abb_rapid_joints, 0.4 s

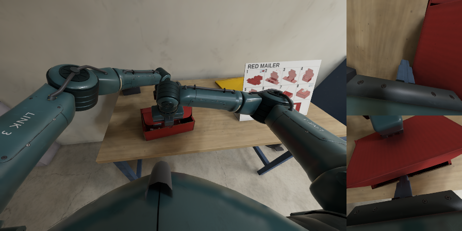R joints 75 19 -81 108 58 -95 80, 443 -9 109, 33 3 -94, 8 -100 0, 0. L joints 93 -3 -119 48 99 -63 -32, 622 8 55, 25 3 -97, -96 -11 -25, 0. Torso joints 367. Base. Head -5 46. Camera 109 -7 496, 69 -6 -72, -9 -100 0
T_ROB_R: MoveAbsJ [74.5,19.0,-80.6,108.1,57.9,-95.3,79.9], vmax, fine, tool0;
T_ROB_R: g_MoveTo 0.0;
T_ROB_L: MoveAbsJ [92.7,-2.7,-118.6,48.1,99.1,-62.5,-32.0], vmax, fine, tool0;
T_ROB_L: g_MoveTo 0.0;
Set_torso [367.0];
Set_base [0.0,0.0,0.0];
Set_head [-4.9,46.0];

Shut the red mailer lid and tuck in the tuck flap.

T_ROB_R: MoveAbsJ [73.7,19.1,-81.2,107.9,56.9,-94.4,79.7], vmax, fine, tool0;
T_ROB_R: g_MoveTo 0.1;
T_ROB_L: MoveAbsJ [90.3,-3.9,-118.7,44.8,98.4,-61.7,-33.4], vmax, fine, tool0;
Set_base [-0.1,-0.2,0.0];
